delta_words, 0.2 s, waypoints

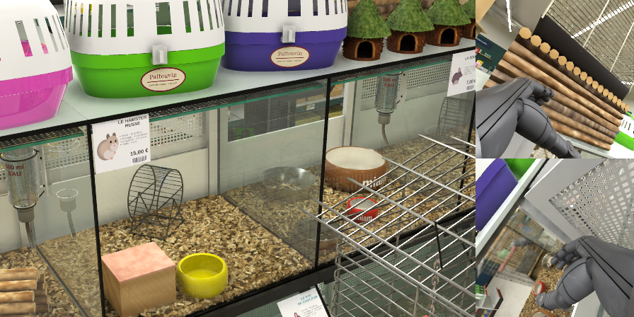R 5 462 1731, 89 20 -41, -45 36 -82, 47, tips 13 9 105, 18 68 106, 3 69 105, -10 69 102, -24 74 92. L 302 315 1940, -63 6 -77, -69 42 60, 81, tips 13 10 103, 18 -89 104, 3 -90 105, -11 -90 102, -24 -88 86. Camera 797, 0 40 92, 100 -1 0

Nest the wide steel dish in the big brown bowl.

R right 10 down 24 near 23 tipaway 8 cw 5 tipright 7 close 12t501512499i500496500m500498500r500495500l501492500 L right 0 tipaway 0
